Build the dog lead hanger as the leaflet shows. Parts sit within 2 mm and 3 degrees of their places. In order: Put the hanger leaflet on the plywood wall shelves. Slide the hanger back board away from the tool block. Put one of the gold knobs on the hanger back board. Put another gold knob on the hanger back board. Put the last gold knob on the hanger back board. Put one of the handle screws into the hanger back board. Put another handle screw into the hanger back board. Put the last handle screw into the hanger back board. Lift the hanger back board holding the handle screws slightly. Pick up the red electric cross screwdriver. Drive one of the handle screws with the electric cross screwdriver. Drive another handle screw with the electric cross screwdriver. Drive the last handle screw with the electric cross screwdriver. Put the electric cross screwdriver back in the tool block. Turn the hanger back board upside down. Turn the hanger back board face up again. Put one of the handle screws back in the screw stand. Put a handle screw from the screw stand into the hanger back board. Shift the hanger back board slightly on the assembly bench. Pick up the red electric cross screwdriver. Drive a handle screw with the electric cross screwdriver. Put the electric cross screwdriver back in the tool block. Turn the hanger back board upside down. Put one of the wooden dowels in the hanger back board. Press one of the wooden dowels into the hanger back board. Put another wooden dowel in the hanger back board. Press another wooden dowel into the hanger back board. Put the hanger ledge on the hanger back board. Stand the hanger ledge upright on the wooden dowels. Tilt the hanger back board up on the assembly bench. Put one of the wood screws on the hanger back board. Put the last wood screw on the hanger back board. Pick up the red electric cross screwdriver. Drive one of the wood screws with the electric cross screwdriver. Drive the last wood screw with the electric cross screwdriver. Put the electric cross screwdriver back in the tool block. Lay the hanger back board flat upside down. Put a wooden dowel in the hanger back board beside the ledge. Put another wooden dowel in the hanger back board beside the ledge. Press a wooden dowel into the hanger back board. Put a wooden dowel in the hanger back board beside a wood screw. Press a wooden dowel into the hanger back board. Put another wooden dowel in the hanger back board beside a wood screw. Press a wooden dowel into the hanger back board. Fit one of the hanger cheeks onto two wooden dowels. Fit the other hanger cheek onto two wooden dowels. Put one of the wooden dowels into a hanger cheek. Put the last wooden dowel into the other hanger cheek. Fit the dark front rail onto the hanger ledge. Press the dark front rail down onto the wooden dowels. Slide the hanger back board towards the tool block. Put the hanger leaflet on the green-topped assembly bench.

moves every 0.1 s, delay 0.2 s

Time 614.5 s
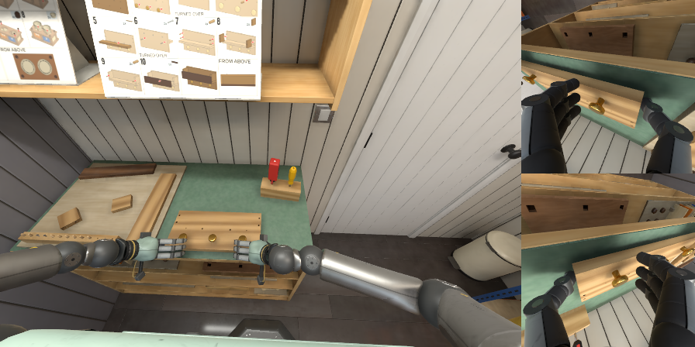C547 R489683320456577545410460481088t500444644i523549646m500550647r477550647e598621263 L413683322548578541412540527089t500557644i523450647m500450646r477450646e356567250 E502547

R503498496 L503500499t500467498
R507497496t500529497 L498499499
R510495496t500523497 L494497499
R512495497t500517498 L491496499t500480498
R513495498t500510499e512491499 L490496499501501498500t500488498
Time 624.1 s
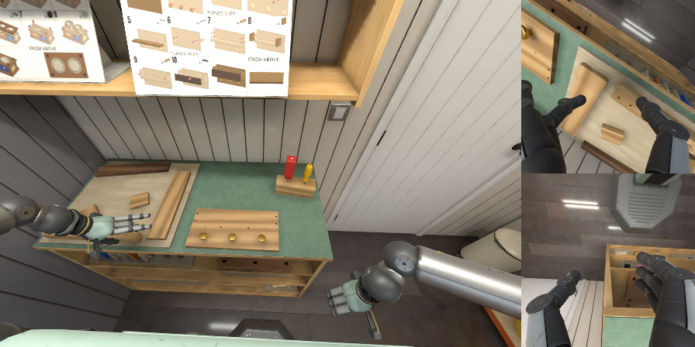C547 R571684276499600500400499491084t500448645i523549646m500550647r477550647e635587247 L374666326525593525412533466074t500552645i523398629m500460642r477397629e354557247 E502547

L474504507491485506500t500491489m500510498
L474504508492485506500t500490488m500510500
L475504508492485505500t500490491m500507500
L477503507492486505500t500491495m500505500
L480504506493488504500t500493498m500505500
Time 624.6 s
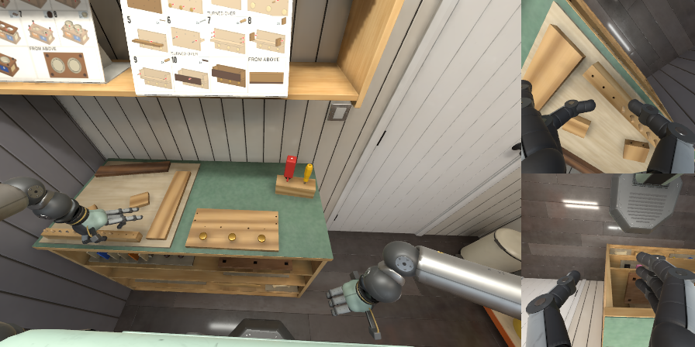C547 R571684276499600500400499491084t500448645i523549646m500550647r477550647e635587247 L359669330511598514424517437045t500538636i523398629m500476631r477397629e356564256 E502547

L487508503495492503500t500494500
L493511501498496502500t500493501
hold
L500501499500500501500t500495500
Lt500496500
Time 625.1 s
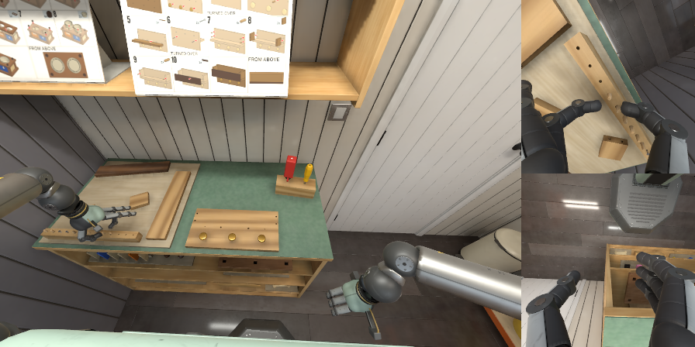C547 R571684275499600500400499491084t500448645i523549646m500550647r477550647e635587247 L348673333502600503439504421024t500525629i523398629m500484631r477397629e361570266 E502547

Lt500496500
L501499499t500499499i500500501m500502499
Lt500496497i500502502m500508496r500502502
Lt500498500i500500501m500499500r500500499
hold
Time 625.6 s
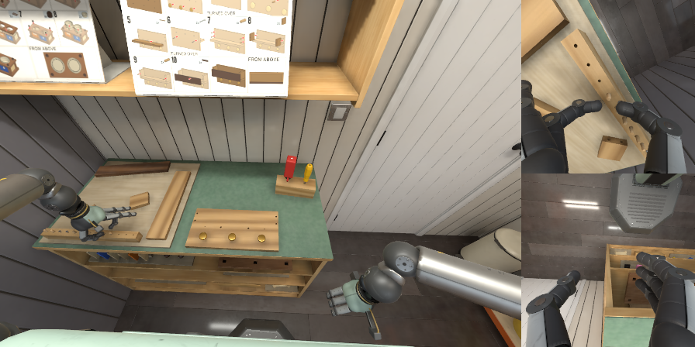C547 R571684275499600500400499491084t500448645i523549646m500550647r477550647e635587247 L348674334502600503439503421018t500520629i523397629m500484631r477397629e361571267 E502547

Lm500496502
Lr500496496
Li500498498r500496496
Li500498498
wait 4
Li500497497
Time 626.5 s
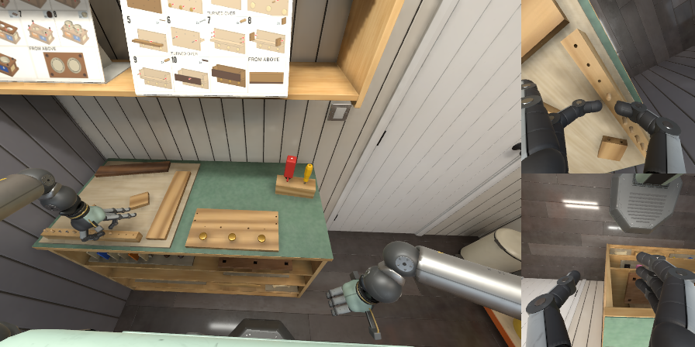C547 R571684275499600500400499491084t500448645i523549646m500550647r477550647e635587247 L348674334501600503439503421016t500518629i523399631m500484631r477401632e361571267 E502547

L500499499
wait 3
L500506499500500499500
L500514500
L501515500
L501512500
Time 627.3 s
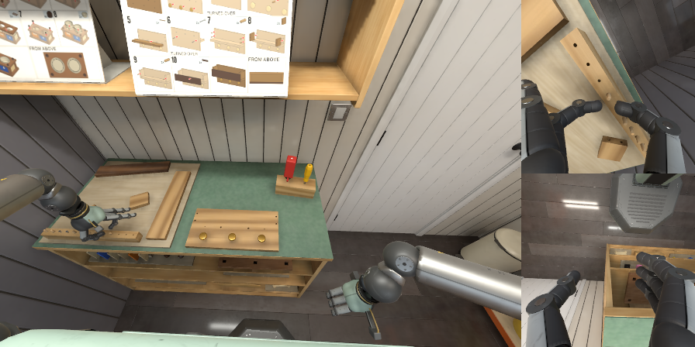C547 R571684275499600500400499491084t500448645i523549646m500550647r477550647e635587247 L347675334502600503439504421016t500518629i523399631m500484631r477401632e362571267 E502547

hold
hold
L501499499
L501499499
hold
